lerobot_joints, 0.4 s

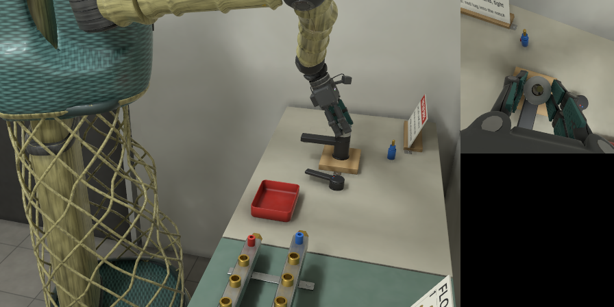R joints 103 31 47 110 55 62 118, 762 -153 128, 46 -20 -87, -41 -91 0, 46. Torso joints 845. Base. Camera 203 -1614 842, 12 87 -47, 99 -14 0
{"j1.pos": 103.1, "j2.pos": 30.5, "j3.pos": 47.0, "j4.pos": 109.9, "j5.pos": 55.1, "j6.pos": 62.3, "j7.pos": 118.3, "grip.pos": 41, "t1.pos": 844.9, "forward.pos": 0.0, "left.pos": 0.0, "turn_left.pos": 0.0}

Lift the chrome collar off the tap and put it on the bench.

{"j1.pos": 104.1, "j2.pos": 30.8, "j3.pos": 47.2, "j4.pos": 110.5, "j5.pos": 56.0, "j6.pos": 62.6, "j7.pos": 117.8, "grip.pos": 33, "t1.pos": 845.0, "forward.pos": -0.1, "left.pos": 0.0, "turn_left.pos": 0.0}
